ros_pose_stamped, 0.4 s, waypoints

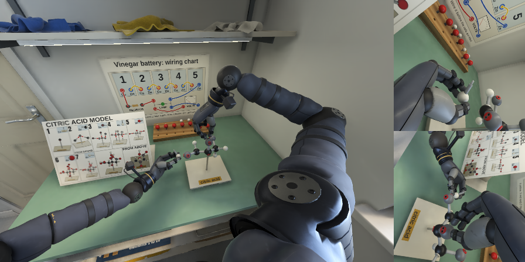R 384 -354 248, -15 -18 -97, 66 71 -23, 3, tips 15 38 124, 23 56 125, 6 56 125, -10 41 66, -21 39 60. L 476 -261 108, -38 -92 13, -87 40 30, 14, tips 15 -30 124, 23 -60 125, 6 -58 125, -10 -43 56, -22 -42 51. Base. Head -42 38. Camera 114 -58 583, 58 -52 -62, -67 -74 0
right_pose: {position: {x: 0.3838, y: -0.3541, z: 0.2483}, orientation: {x: -0.362, y: -0.925, z: 0.113, w: 0.034}}
right_gripper: {position: 0.0035}
right_thumb: {thumb_x: 0.0150, thumb_y: 0.0376, thumb_z: 0.1243}
right_index: {index_x: 0.0233, index_y: 0.0562, index_z: 0.1250}
right_middle: {middle_x: 0.0059, middle_y: 0.0560, middle_z: 0.1250}
right_ring: {ring_x: -0.0098, ring_y: 0.0406, ring_z: 0.0663}
right_little: {little_x: -0.0213, little_y: 0.0391, little_z: 0.0599}
left_pose: {position: {x: 0.4757, y: -0.2611, z: 0.1080}, orientation: {x: 0.447, y: -0.484, z: 0.317, w: 0.682}}
left_gripper: {position: 0.0142}
left_thumb: {thumb_x: 0.0155, thumb_y: -0.0301, thumb_z: 0.1239}
left_index: {index_x: 0.0233, index_y: -0.0604, index_z: 0.1255}
left_middle: {middle_x: 0.0060, middle_y: -0.0584, middle_z: 0.1250}
left_ring: {ring_x: -0.0098, ring_y: -0.0432, ring_z: 0.0562}
left_little: {little_x: -0.0221, little_y: -0.0418, little_z: 0.0508}
base: {forward: 0.0000, left: 0.0000, turn_left: 0.000}
head: {pan: -0.732, tilt: 0.669}

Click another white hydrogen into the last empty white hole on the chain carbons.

right_pose: {position: {x: 0.3841, y: -0.3547, z: 0.2481}, orientation: {x: -0.362, y: -0.925, z: 0.113, w: 0.035}}
right_thumb: {thumb_x: 0.0151, thumb_y: 0.0376, thumb_z: 0.1249}
right_index: {index_x: 0.0234, index_y: 0.0564, index_z: 0.1250}
right_middle: {middle_x: 0.0059, middle_y: 0.0562, middle_z: 0.1251}
right_ring: {ring_x: -0.0099, ring_y: 0.0404, ring_z: 0.0668}
right_little: {little_x: -0.0210, little_y: 0.0398, little_z: 0.0594}
left_pose: {position: {x: 0.4454, y: -0.3034, z: 0.0704}, orientation: {x: 0.392, y: -0.653, z: 0.371, w: 0.531}}
left_gripper: {position: 0.0000}
left_thumb: {thumb_x: 0.0160, thumb_y: -0.0373, thumb_z: 0.1220}
left_index: {index_x: 0.0224, index_y: -0.0553, index_z: 0.1239}
left_middle: {middle_x: 0.0059, middle_y: -0.0564, middle_z: 0.1240}
left_ring: {ring_x: -0.0099, ring_y: -0.0433, ring_z: 0.0562}
left_little: {little_x: -0.0215, little_y: -0.0418, little_z: 0.0515}
head: {pan: -0.730, tilt: 0.669}
